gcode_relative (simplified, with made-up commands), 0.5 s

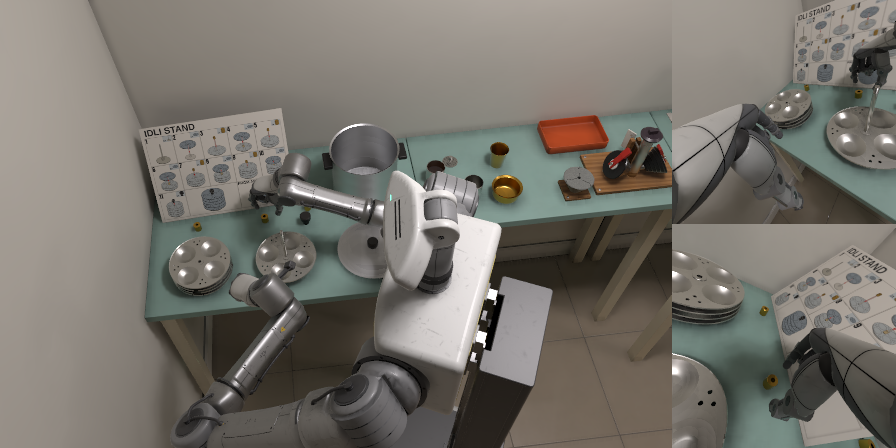R 634 -409 59, 0 3 -100, 100 -5 -1, 33, tips 13 18 134, 16 88 135, 7 47 80, -11 43 71. L 511 -96 135, -2 -25 -97, -99 11 0, 61, tips 10 2 134, 16 -103 135, 7 -47 80, -11 -43 71. Base. Camera -28 572 1564, 24 -54 -81, -94 -35 -5

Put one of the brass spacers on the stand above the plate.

T1 G91 G1 X8.0 Y-1.9 Z-0.2 A-0.6 B0.1 C0.0 S24.1
T1 M100 (thumb) -1.2 0.2 0.1
T1 M100 (index) 0.1 -8.1 0.1
T1 M100 (middle) 0.0 -0.1 0.6
T1 M100 (ring) 0.0 1.0 -0.2
T2 G91 G1 X-1.0 Y6.4 Z7.3 A-0.2 B0.1 C-0.8 S60.4
T2 M100 (thumb) -0.1 0.5 -1.0
T2 M100 (index) 0.0 -1.8 -0.6
T2 M100 (middle) 0.0 0.0 0.2
T2 M100 (ring) 0.6 0.0 1.5
